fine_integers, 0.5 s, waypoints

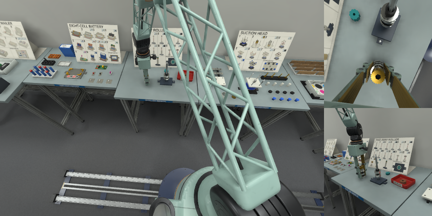R 779 392 30, 0 0 -100, -98 -21 0, 42. Camera 49 215 788, 53 4 -85, 8 -100 0
77934,39242,3021,-24417,19743,-31,4211

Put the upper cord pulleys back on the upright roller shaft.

78523,35625,17564,-24595,19495,52,3121
